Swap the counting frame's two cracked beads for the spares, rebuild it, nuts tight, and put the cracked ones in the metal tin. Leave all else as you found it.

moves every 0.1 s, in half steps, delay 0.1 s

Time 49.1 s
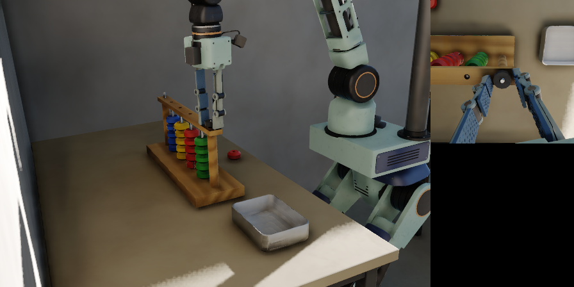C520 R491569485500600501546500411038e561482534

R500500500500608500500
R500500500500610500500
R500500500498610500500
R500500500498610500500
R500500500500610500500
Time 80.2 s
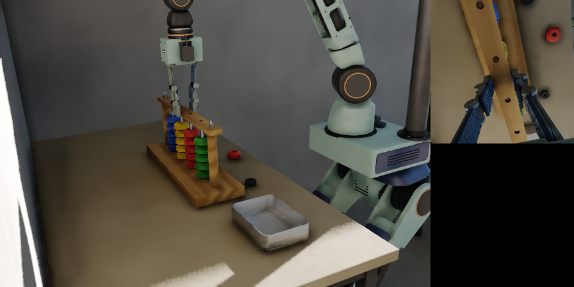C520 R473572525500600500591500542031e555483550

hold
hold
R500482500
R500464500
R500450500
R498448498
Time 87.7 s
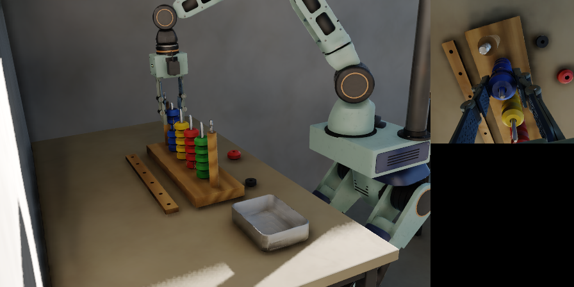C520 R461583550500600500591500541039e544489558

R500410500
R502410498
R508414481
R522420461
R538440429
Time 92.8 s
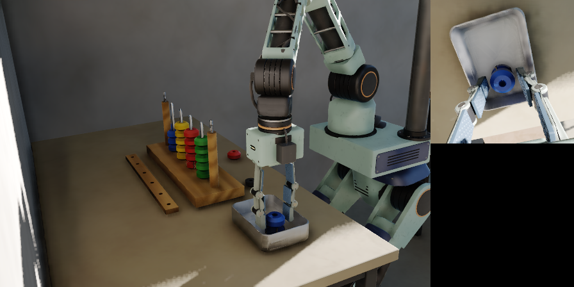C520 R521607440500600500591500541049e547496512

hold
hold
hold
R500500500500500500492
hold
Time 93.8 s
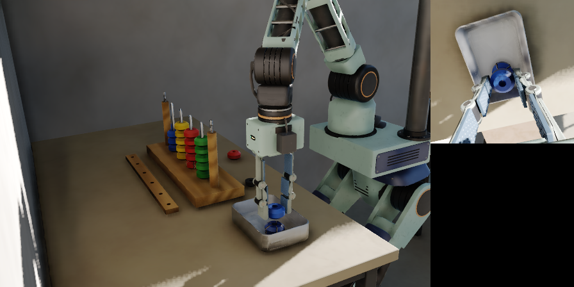C520 R522600440500600500591500541040e549495514

R493392523
R485388542
R475398565
R468412584
R464432601
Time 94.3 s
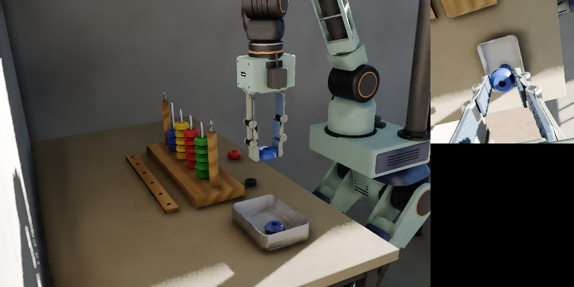C520 R516570454500600500591500541040e559484528

R461452611
R457468616
R456480620
R456490620
R456496622
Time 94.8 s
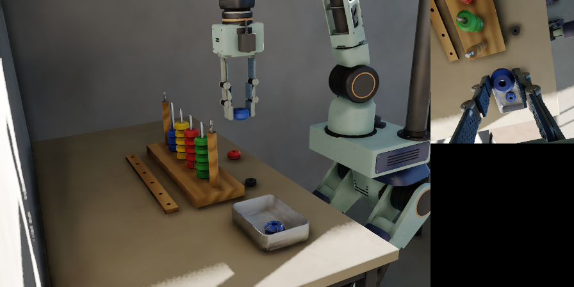C520 R505562485500600500591500541040e571478541

R456504622
R456508620
R454512620
R456516620
R456520620
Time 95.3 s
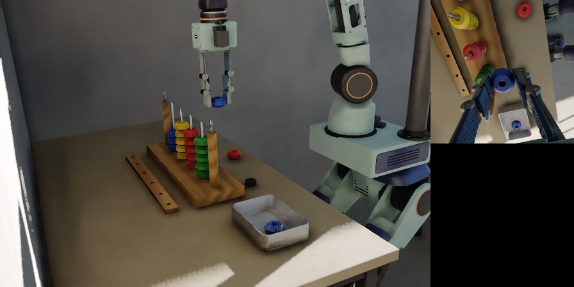C520 R492564518501600500591500541040e573477547

R456522620502500502500
R456522620
R458524620
R458524620
R457526618
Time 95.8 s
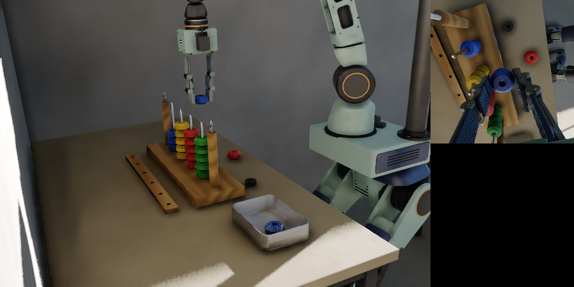C520 R482570547501600500591500541040e567479552

R456526620
R456528620
R457528618
R457530618e450532552
R457532618
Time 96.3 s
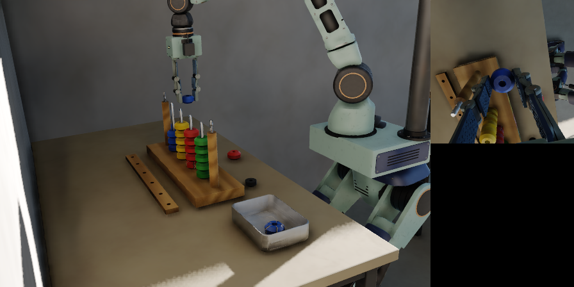C520 R468578583501600499591500541040e550487565

R457534618502500502500
R457536616
R459540614
R461546609
R465548595
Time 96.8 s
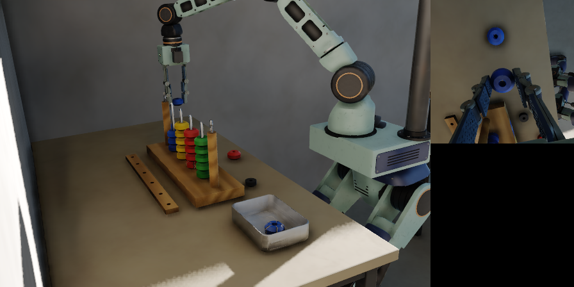C520 R457589615500600499591500541040e535502581

R475544565
R484538538
R491520513
hold
hold
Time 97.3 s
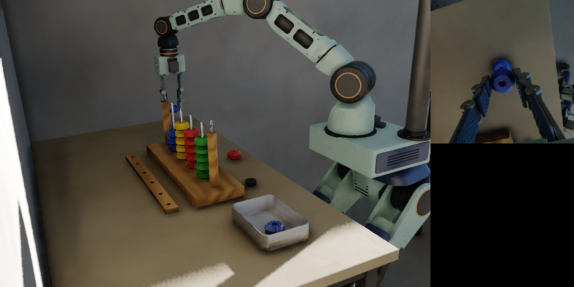C520 R453597625500600500591500541040e530510586

hold
hold
R498518500
R498536500
R498548498
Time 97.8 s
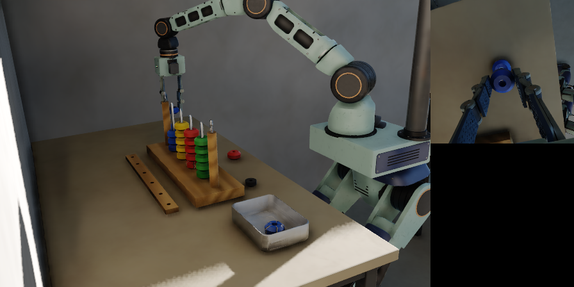C520 R452600624500600500591500541040e529511587

R498548498
R498540500
R498524500500498500514
R500510500
R500502500500500500500
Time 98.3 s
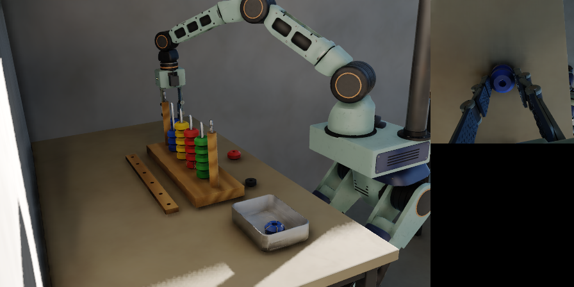C520 R452609624500600500591500542044e528514588

hold
R500502500
R500512500
R500520500
R500524500
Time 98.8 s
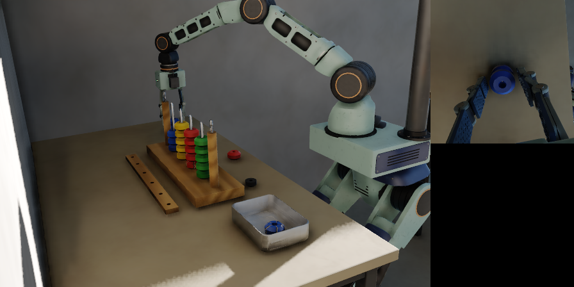C520 R452610624500600500591500541054e528514588

R500522500
R500514500
hold
hold
R500500500500500500481
hold
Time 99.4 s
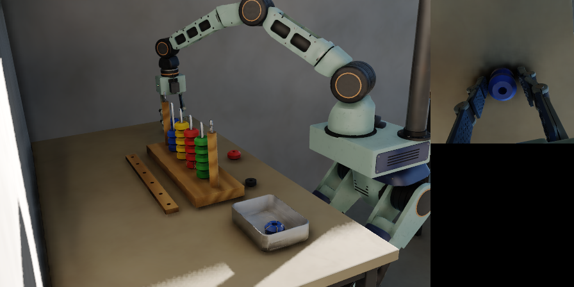C520 R452614624500600500591500541054e527516588

hold
hold
hold
hold
R500500500500500500493
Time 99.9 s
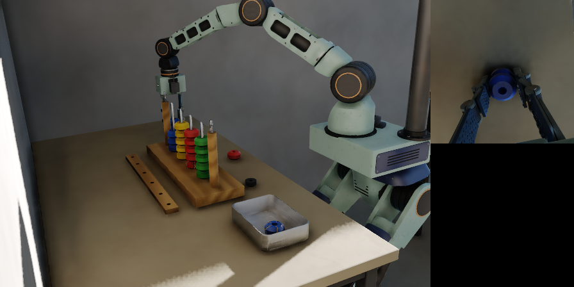C520 R452614624500600500591500541039e527516588

R500500500500500500504
hold
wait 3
R500476500
R500448498
R501416494
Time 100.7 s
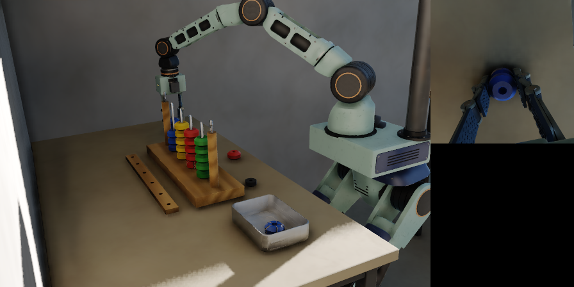C520 R452613624500600500591500541039e527515588

R502396486
R502382468
R506384447
R507394427
R510408410
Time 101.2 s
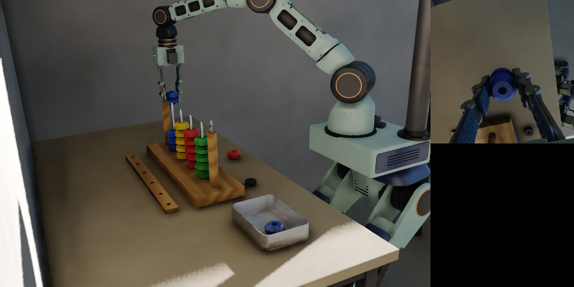C520 R453585617499600500591500541039e533505582

R512424396
R513438386
R512450380
R512460378
R514468376
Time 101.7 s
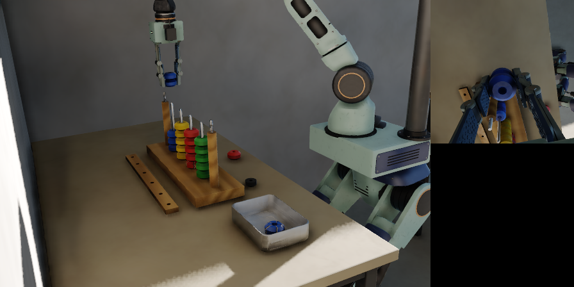C520 R457564585500600501591500541039e543491565

R515474373498500500500
R514488376
R511504388
R507522421
R504530461
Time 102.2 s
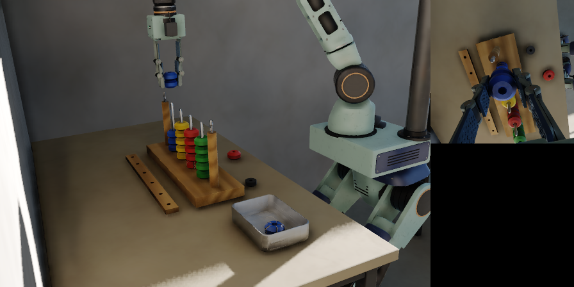C520 R460560556500600501591500541039e548487556

R503522488
hold
R500500500
hold
hold
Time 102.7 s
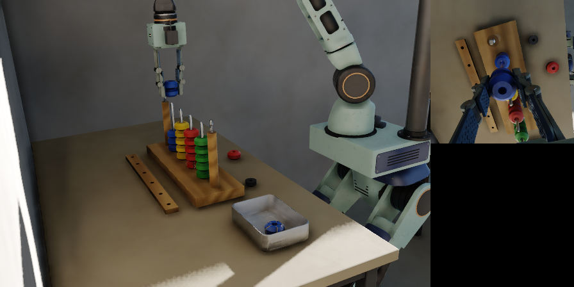C520 R461564550500600500591500541039e548487555

hold
R500514500
R500528500
R498532500
R500528500
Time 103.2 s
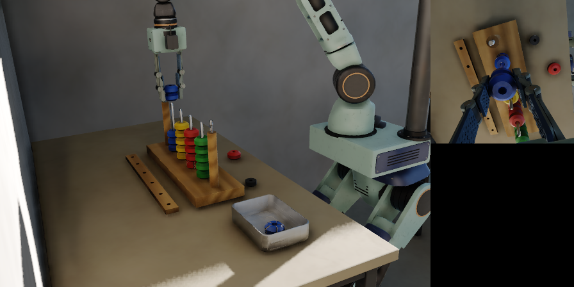C520 R461569550500600500591500541039e547487555

R500532500
R500540500
R500554500
R500562500
R500558500
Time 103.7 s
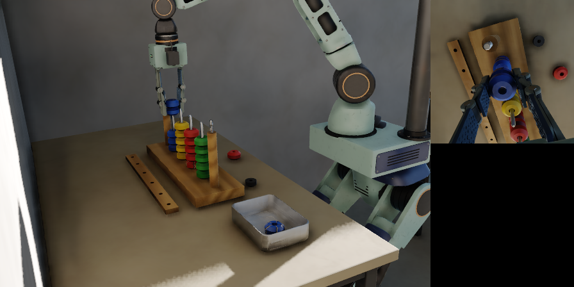C520 R461580550500600500591500541039e546488555

R500550500
R500534500
R498520500
R500510500
hold
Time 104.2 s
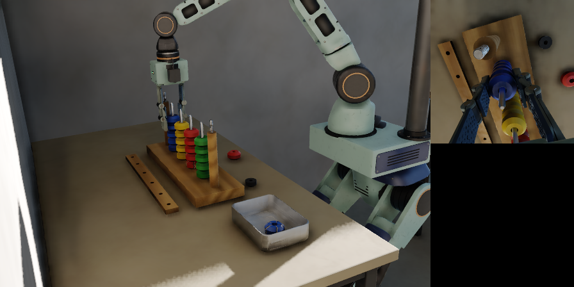C520 R461590550500600500591500541039e543490555

hold
R500500500500500500515
hold
hold
hold
R500496500
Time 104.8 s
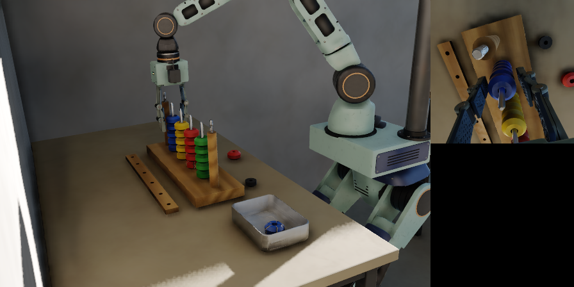C520 R461590550500600500591500541054e543490555

R500476500
R500452500
R500430500
R500416500
R502408498
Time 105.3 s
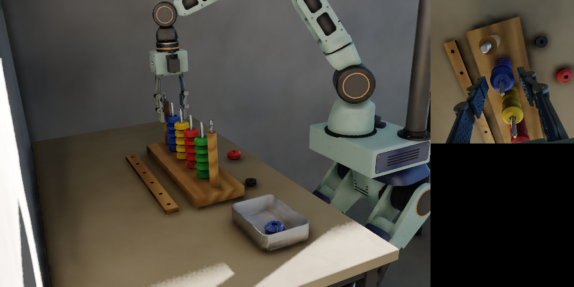C520 R461579550500600500591500541054e547487555

R505412491
R514430468
R525452441
R537486417
R541514405
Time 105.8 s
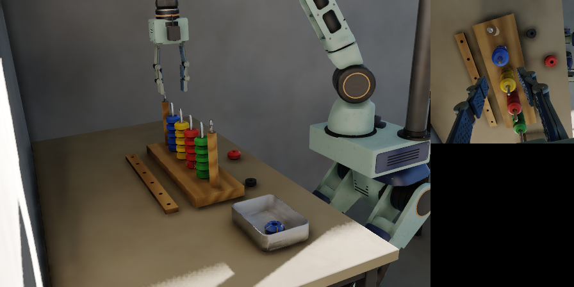C520 R465560541499600500591500541054e553484551

R543526400
R541526407
R534522426
R522516449
R511510475
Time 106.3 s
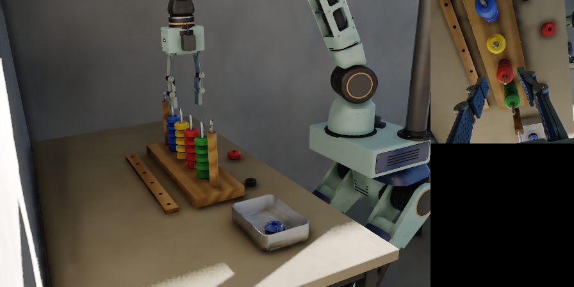C520 R475566518499600501591500541054e558482545

hold
R500500500
hold
R500502500
R500520500
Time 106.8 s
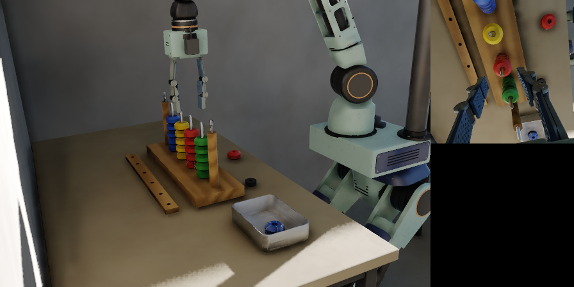C520 R476567516500600501591500541054e558482545

R500542500
R500568502498500498500
R500588502
R500598502
R500598500
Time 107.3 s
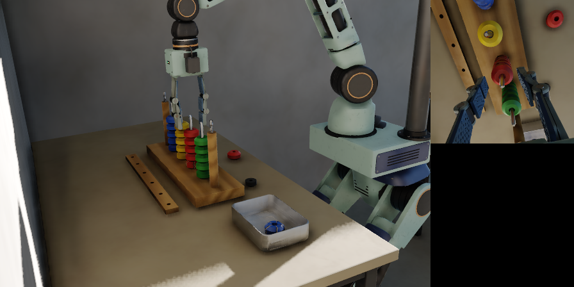C520 R476584516501600500591500541054e552484545

R500586500
R500574500
R500554500
R500534500
R500514500
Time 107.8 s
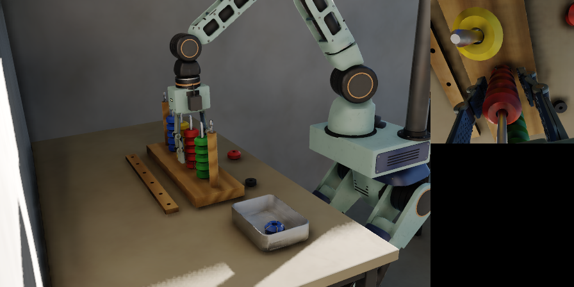C520 R477603516501600500591499541054e546488544

hold
hold
R500500500500500500481
hold
hold
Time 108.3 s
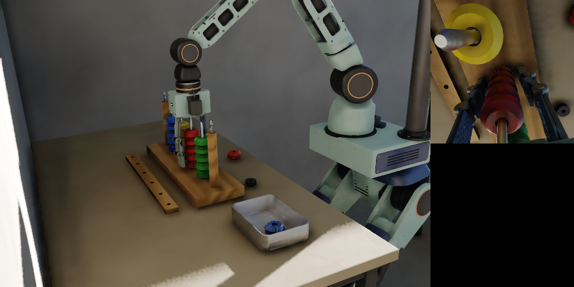C520 R477605516501600500591500541050e545488544

hold
R500500500500500500492
hold
hold
hold
R500482500
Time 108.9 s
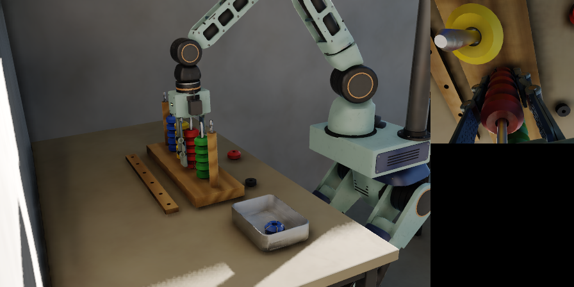C520 R476605516501600499591500541040e545488544

R500462500
R500438500
R500422500
R500414500
R500412500
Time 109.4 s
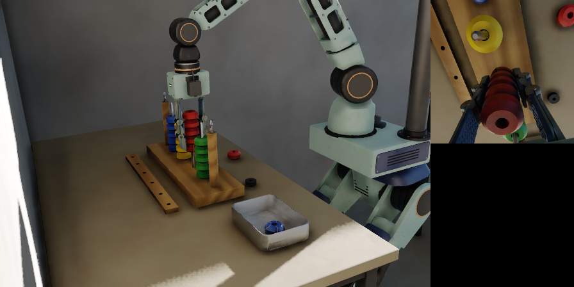C520 R477588516500600499591500541040e552484545

R500414500
R500414500
R500414500
R502416498
R508426485
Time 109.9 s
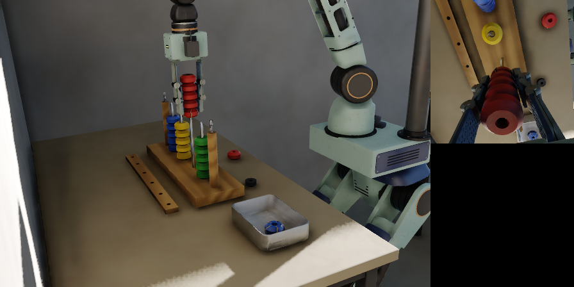C520 R477564516500600499591500541040e558482546

R518442468
R535462439
R550478414
R560494396
R564504392
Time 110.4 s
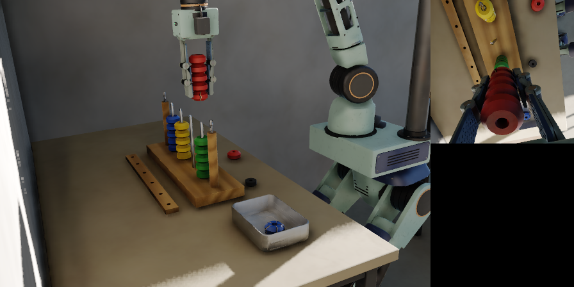C520 R486554501500600500591500541040e562481543

R566512392
R566518390
R564528394
R560536396
R557550403
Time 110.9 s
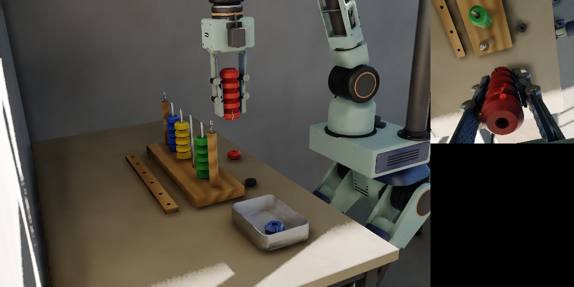C520 R505561469500600501591500541040e563481533

R554566409
R545584424
R537596437
R523598459
R514590478
